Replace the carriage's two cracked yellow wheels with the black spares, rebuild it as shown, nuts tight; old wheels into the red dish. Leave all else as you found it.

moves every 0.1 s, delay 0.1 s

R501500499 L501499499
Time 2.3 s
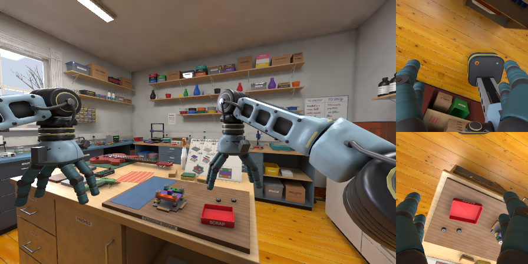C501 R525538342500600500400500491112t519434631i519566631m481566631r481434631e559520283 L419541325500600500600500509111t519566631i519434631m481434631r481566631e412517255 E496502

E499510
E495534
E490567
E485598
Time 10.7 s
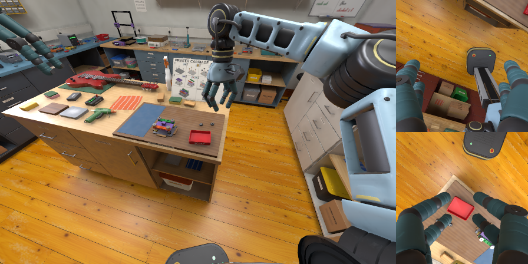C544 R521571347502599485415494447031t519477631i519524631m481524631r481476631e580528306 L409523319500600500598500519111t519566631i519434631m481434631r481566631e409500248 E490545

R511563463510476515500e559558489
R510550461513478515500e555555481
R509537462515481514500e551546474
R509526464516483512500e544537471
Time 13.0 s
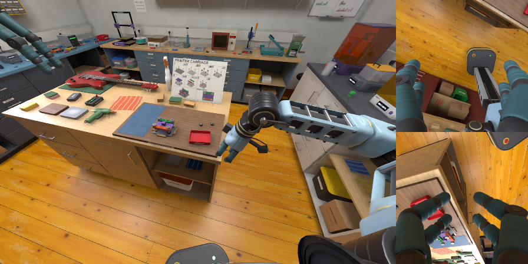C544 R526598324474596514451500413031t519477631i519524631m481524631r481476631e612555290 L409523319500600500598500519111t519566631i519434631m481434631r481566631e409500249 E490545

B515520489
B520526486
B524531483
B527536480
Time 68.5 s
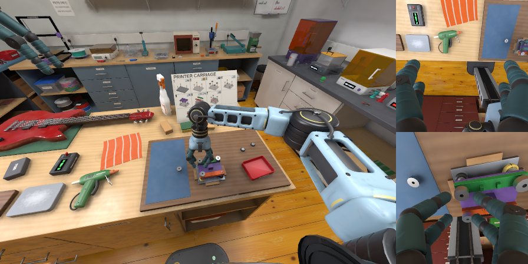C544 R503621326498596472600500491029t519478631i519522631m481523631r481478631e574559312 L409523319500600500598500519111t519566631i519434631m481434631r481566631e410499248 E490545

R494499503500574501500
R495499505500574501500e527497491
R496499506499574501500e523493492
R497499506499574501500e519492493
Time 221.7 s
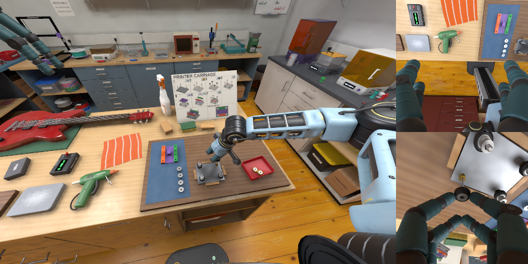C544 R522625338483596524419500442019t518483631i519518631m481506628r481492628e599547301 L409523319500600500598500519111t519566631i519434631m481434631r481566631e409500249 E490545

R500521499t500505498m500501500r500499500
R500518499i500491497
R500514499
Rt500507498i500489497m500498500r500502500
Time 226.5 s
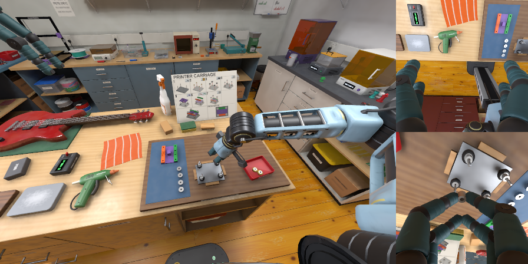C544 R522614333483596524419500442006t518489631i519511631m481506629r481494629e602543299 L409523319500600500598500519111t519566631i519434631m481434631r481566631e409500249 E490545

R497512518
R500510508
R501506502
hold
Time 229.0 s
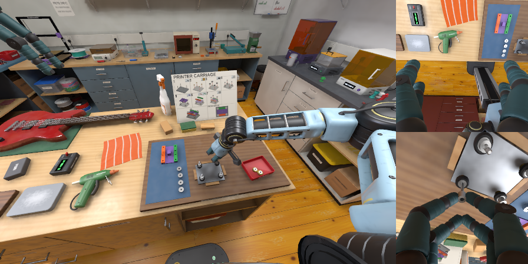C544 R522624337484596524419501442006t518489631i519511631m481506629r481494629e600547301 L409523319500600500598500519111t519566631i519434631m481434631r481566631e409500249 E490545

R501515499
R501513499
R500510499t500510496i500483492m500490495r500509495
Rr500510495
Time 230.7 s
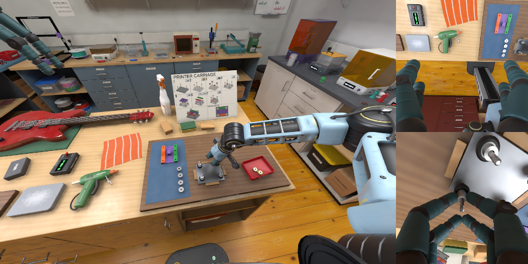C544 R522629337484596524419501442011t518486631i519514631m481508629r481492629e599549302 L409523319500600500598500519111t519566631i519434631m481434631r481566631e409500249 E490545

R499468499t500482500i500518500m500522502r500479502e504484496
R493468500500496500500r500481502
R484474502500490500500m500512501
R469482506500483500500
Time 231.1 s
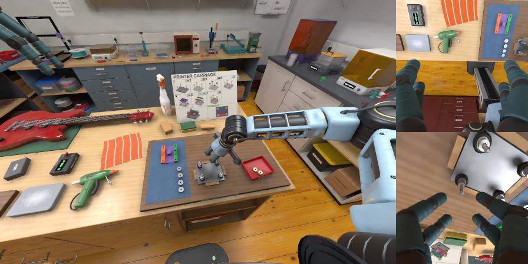C544 R521621337483596524419501441043t518470631i519529631m481526631r481474631e600545301 L409523319500600500598500519111t519566631i519434631m481434631r481566631e409500249 E490545

R454489510500477500500m500503500r500497500
R439494513500472500500
R429497514500468500500
R423499515500465501500
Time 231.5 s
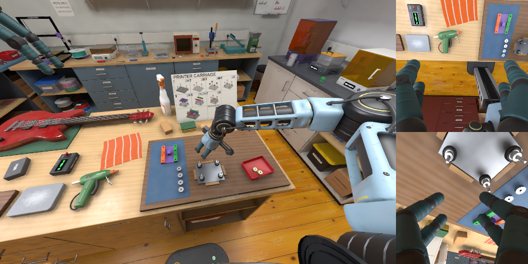C544 R508616340479596519435501424048t518468631i519532631m481532631r481468631e590544306 L409523319500600500598500519111t519566631i519434631m481434631r481566631e409500249 E490545

R421500514500464501500
R422500514500464501500
R424501514501465501500
R433509512501468502500
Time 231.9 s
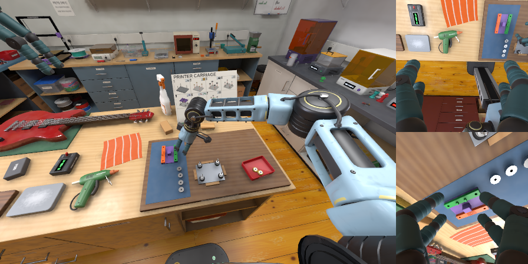C544 R480616345474596507474500403048t518468631i519532631m481532631r481468631e561549313 L409523319500600500598500519111t519566631i519434631m481434631r481566631e410499248 E490545

R445519509501471502500
R463529504501475502500
R478534501501479501500
R491529500501485501500
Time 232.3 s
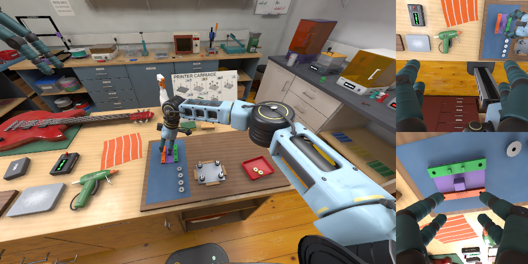C544 R463623348472596497507499400048t518468631i519532631m481532631r481468631e543558311 L409523319500600500598500519111t519566631i519434631m481434631r481566631e410499248 E490545

R498520500
hold
R501504499
hold
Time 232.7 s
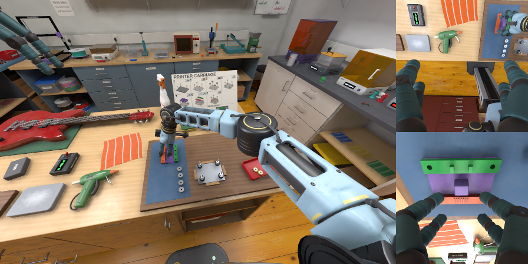C544 R461629348472596494517499401048t518468631i519532631m481532631r481468631e540561310 L409523319500600500598500519111t519566631i519434631m481434631r481566631e410499248 E490545

hold
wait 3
R502499499
R503499499
hold
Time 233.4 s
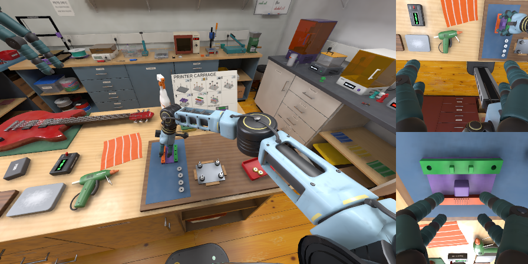C544 R461629348472596495517500401048t518468631i519532631m481532631r481468631e540561310 L409523319500600500598500519111t519566631i519434631m481434631r481566631e410499248 E490545

hold
hold
hold
R502506499t500511500i500489500m500489500r500511500
R502512499t500512500i500488500m500488500r500512500
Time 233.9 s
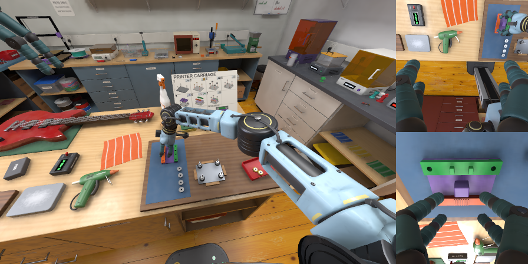C544 R461629348472596495517500401047t518468631i519532631m481532631r481468631e540561310 L409523319500600500598500519111t519566631i519434631m481434631r481566631e410499248 E490545

R502512499t500512500i500488500m500488500r500512500
Ri500494500m500494500r500506500
Rt500505499i500493498m500493498r500507498
Rt500505500i500495500m500495500r500505500
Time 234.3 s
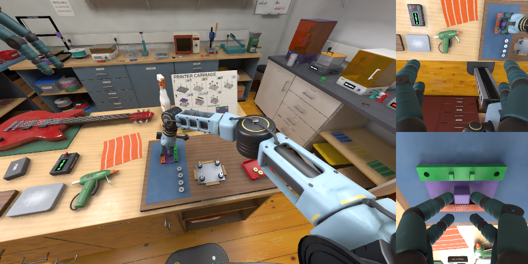C544 R461633348472596495517500401021t518482631i519519631m481518631r481482631e540563309 L409523319500600500598500519111t519566631i519434631m481434631r481566631e410499248 E490545

Rt500503499i500496499m500497499r500503499
Rt500507497i500490496m500491497r500508497
R501500499t500511495i500482492m500485493r500515493
Rt500512495i500481492m500485493r500515493
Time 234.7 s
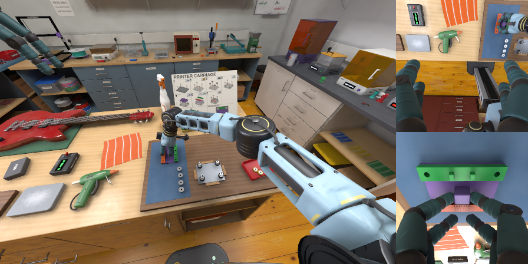C544 R461633348472596495517500401017t518484631i519517631m481512629r481488629e540563309 L409523319500600500598500519111t519566631i519434631m481434631r481566631e410499248 E490545

Rt500512495i500480492
R502497499m500493497r500507497
R502488499
R502476498501498501500
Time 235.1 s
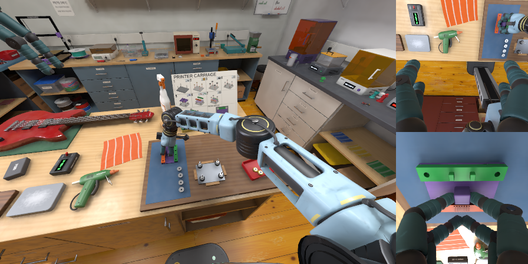C544 R461632348472596495517500401016t518484630i519517631m481506627r481494626e540563309 L409523319500600500598500519111t519566631i519434631m481434631r481566631e410499248 E490545

R504461496501485500500
R508450491500471500500
R519446484500458500500
R531450476499452500500
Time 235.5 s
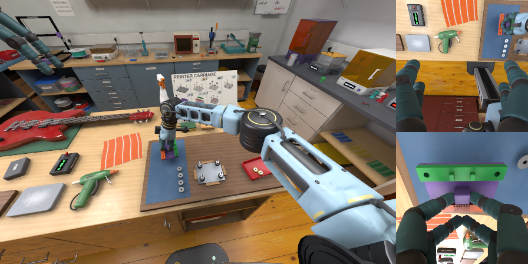C544 R463621347473596491535501406016t518484630i519517631m481506627r481494627e542558310 L409523319500600500598500519111t519566631i519434631m481434631r481566631e410499248 E490545

R545465468499449500500
R555480462499447500500
R562491458499447500500e549494505
R565497457499446499500e548495500
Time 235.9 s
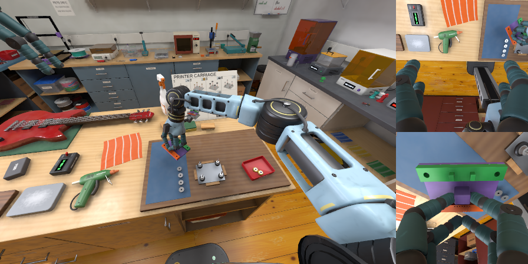C544 R477610337482596478580501440016t518484630i519517631m481506627r481494627e553553313 L409523319500600500598500519111t519566631i519434631m481434631r481566631e410499248 E490545

R564500458499448499500
R560503461499450499500
R550507469498457499500
R537512477498466499500
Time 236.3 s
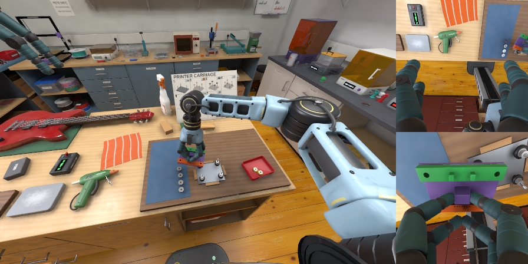C544 R497610324497596473600501493016t518484630i519517631m481506627r481494627e569551313 L409523319500600500598500519111t519566631i519434631m481434631r481566631e410499248 E490545

R523514487499478499500
R512514493
hold
hold
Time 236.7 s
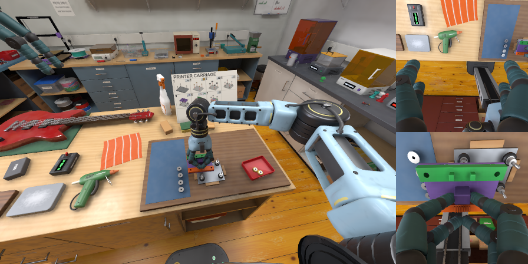C544 R505614320504596472599501517016t518484630i519517631m481506627r481494627e575553312 L409523319500600500598500519111t519566631i519434631m481434631r481566631e410500248 E490545

R501501498
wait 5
R500499499
R499499499
hold
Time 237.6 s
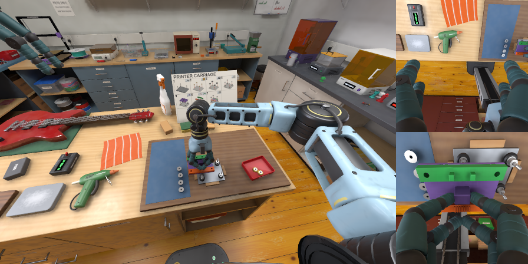C544 R505615320505596472598500517016t518484630i519517631m481506627r481494627e575554312 L409523319500600500598500519111t519566631i519434631m481434631r481566631e410499248 E490545

R500500499
hold
hold
hold
R515500500
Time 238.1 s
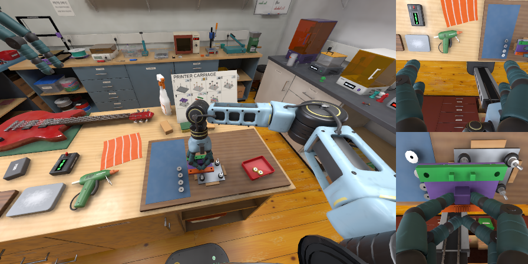C544 R505615320505596472598500517016t518484630i519517631m481506627r481494627e574554312 L409523319500600500598500519111t519566631i519434631m481434631r481566631e410499248 E490545

R528501500499499499500
R534502500
R531504500
R521505500
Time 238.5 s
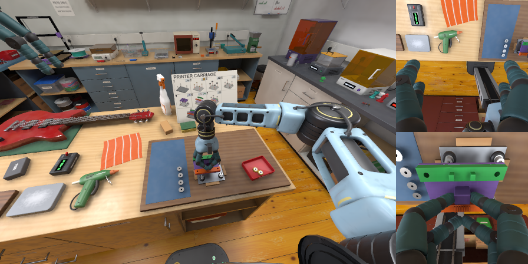C544 R512616320506596471598500518016t518484630i519517631m481506627r481494627e580554311 L409523319500600500598500519111t519566631i519434631m481434631r481566631e410500248 E490545

R511506500
R504507499
R501507499t500511496i500479491
R500507499
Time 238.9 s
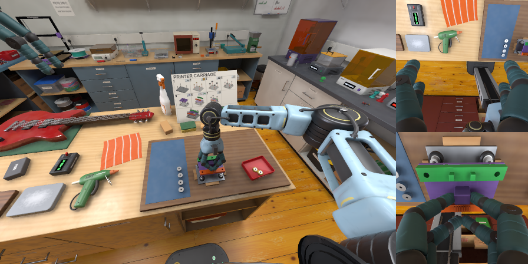C544 R516619321506595471598500518016t518484630i519517631m481506627r481494627e584555309 L409523319500600500598500519111t519566631i519434631m481434631r481566631e410500248 E490545

R500506499
hold
R500502500
R500501499
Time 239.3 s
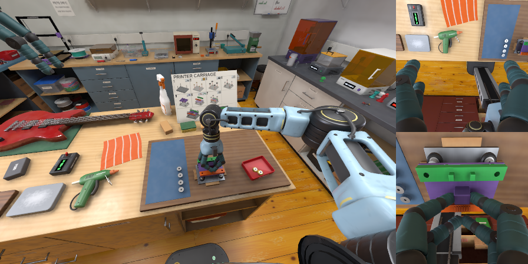C544 R516620321506595471598499518016t518484630i519517631m481506627r481494627e583555310 L409523319500600500598500519111t519566631i519434631m481434631r481566631e410499248 E490545

R500500498
R501499497
R502499498
hold
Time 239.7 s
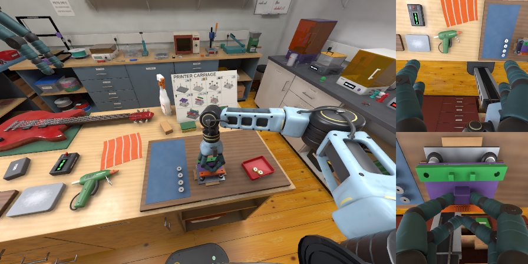C544 R516621320506595471598499518016t518484630i519517631m481506627r481494627e583556310 L409523319500600500598500519111t519566631i519434631m481434631r481566631e410499248 E490545

R501500500
R500502500
R500505500
R500507499
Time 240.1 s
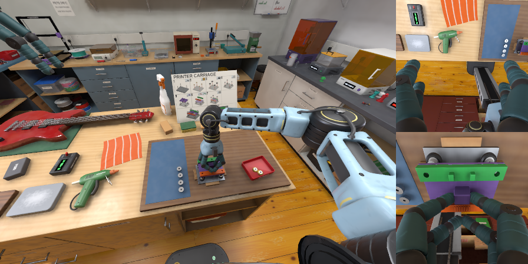C544 R516621321506595471598499518016t518484630i519517631m481506627r481494627e583556310 L409523319500600500598500519111t519566631i519434631m481434631r481566631e410499248 E490545

R500508499
R500508498
R501506499
hold
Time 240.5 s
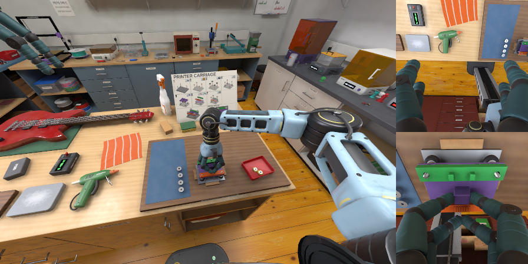C544 R516624321506595471598499518016t518484630i519517631m481506627r481494627e583557310 L409523319500600500598500519111t519566631i519434631m481434631r481566631e410499248 E490545

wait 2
R500500499t500506498i500489496m500496498r500504498
R500498499t500500501i500501500m500501500r500501500
R500490499t500498500i500502500m500502500r500498500
R499482498t500496500i500504500m500504500r500496500
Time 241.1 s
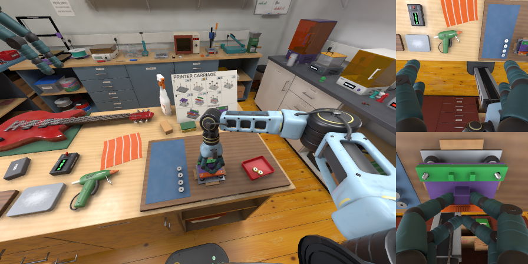C544 R516624321506595471598499518018t518483631i519517631m481507627r481494627e583557310 L409523319500600500598500519111t519566631i519434631m481434631r481566631e410500249 E490545

R494478494t500489500i500510500m500513502r500486502
R485479488t500486500i500513500m500520503r500480503e490489504
R471485479500501500500t500490500m500519503r500481503
R457491470500502500500m500513502r500487502
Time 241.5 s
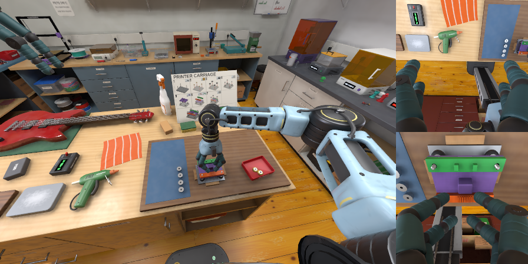C544 R513618318506596471598500518042t518471631i519528631m481521629r481479629e581554311 L409523319500600500598500519111t519566631i519434631m481434631r481566631e409499248 E490545

R445496462m500507501
R440501458500502500500m500504501r500496501
R445514461500502501500
R456527467500503501500
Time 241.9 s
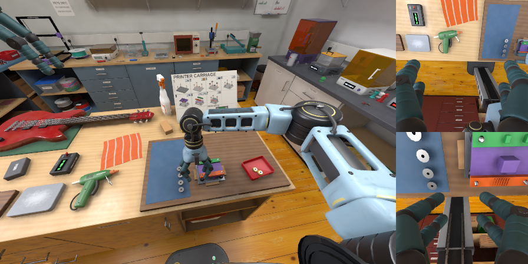C544 R498616308506596471599499517048t518468631i519532631m481531631r481470631e570554313 L409523319500600500598500519111t519566631i519434631m481434631r481566631e410500248 E490545

R471538478
R484541487500502501500
R494532494
R499521497
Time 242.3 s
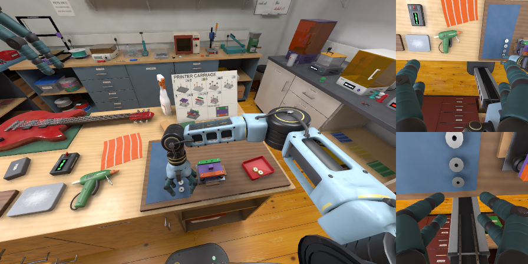C544 R486628300505595471599499514048t518468631i519532631m481532631r481468631e558561313 L409523319500600500598500519111t519566631i519434631m481434631r481566631e410500249 E490545

hold
hold
hold
hold
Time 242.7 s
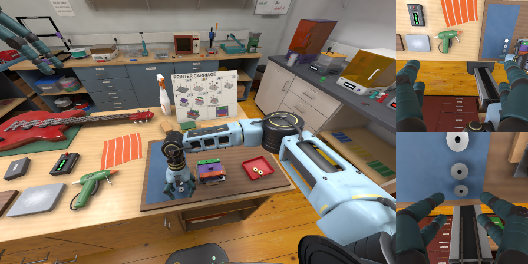C544 R486632299505596471599499514048t518468631i519532631m481532631r481468631e558563313 L409523319500600500598500519111t519566631i519434631m481434631r481566631e410500248 E490545

R501507500500497501500t500506500i500494500m500494500r500506500
R501513500500495501500t500512500i500488500m500488500r500512500
R501512500501495501500t500512500i500488500m500488500r500512500
R501508500t500512500i500488500m500488500r500512500
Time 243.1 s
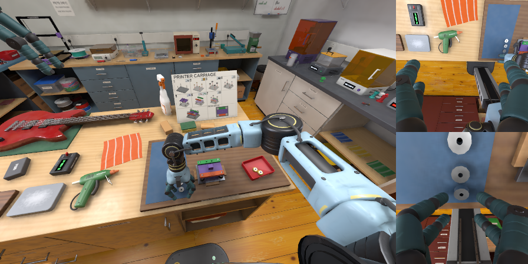C544 R486635299505596471598500518028t518478631i519523631m481523631r481478631e557564312 L409523319500600500598500519111t519566631i519434631m481434631r481566631e410500248 E490545

Rt500501500i500498500m500497500r500502500
Rt500504499i500493498m500492498r500508498
Rt501508498i500488496m500487496r500512496
Rt500510497i500486495m500486495r500514495
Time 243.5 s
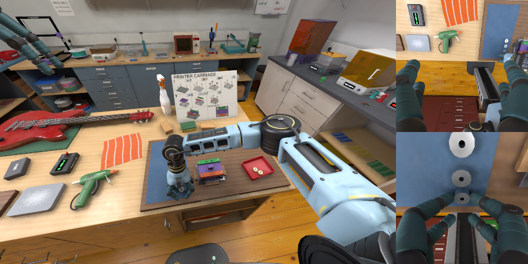C544 R486636300505596472598500519017t518484631i519517630m481513630r481487630e557564313 L409523319500600500598500519111t519566631i519434631m481434631r481566631e410500249 E490545

Rt500506498i500492498m500495498r500506498
Rt500503499i500495499m500503501r500498501
Rr500496502
R501499499
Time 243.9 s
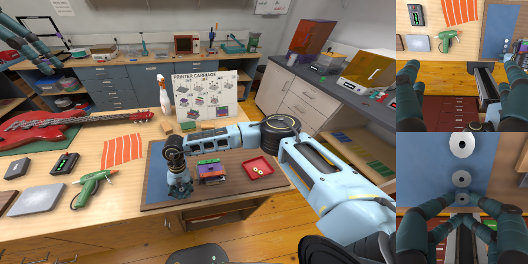C544 R486636300505596472598500519016t518484631i519517631m481509629r481491629e557564312 L409523319500600500598500519111t519566631i519434631m481434631r481566631e410500248 E490545

R501496499
R502491499500496500500
R504481501500476500500
R507472502500454500500
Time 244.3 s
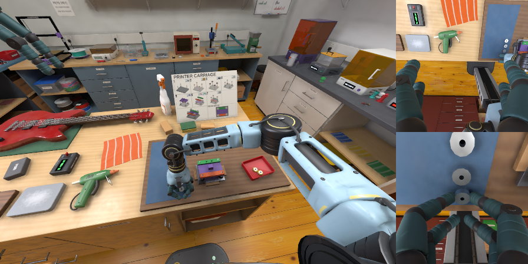C544 R486633300507596472597500526017t518484631i519517631m481511629r481489629e557563313 L409523319500600500598500519111t519566631i519434631m481434631r481566631e410500248 E490545

R509466504500437499500
R511463506500429499500t500504499i500493498m500499500r500501499
R513463510500426499500t500505499i500491497m500497499r500503499
R516464513500424499500t500506498i500490496m500496498r500504498e495470500
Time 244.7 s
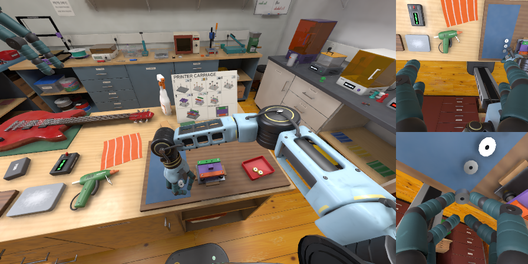C544 R489624302522596482562500578016t518484631i519517631m481510629r481490629e553558313 L409523319500600500598500519111t519566631i519434631m481434631r481566631e410500248 E490545

R520469517500424499500i500489496m500496498r500504498
R524474521500424499500t500507497i500488496m500496498r500504498
R527483524500425499500t500508497m500496499r500504499
R528491525500425499500
